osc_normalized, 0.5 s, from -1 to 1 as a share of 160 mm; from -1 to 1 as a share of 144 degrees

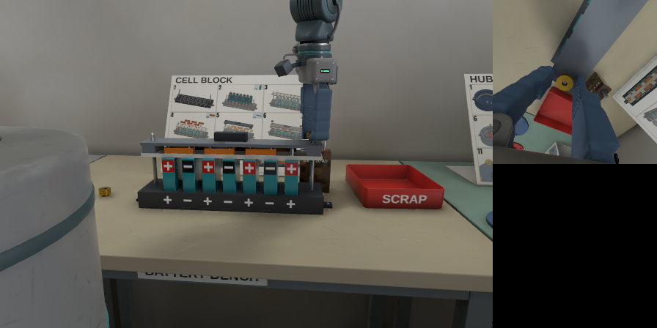R 421 -496 952, 0 0 -100, 100 7 0, 37. Base. Camera -311 -275 1079, 96 -11 -25, -12 -99 -1

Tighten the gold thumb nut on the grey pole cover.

[-0.067, 0.080, 0.001, -0.001, -0.003, 0.435, 0.18, 0.000, 0.000, 0.000]
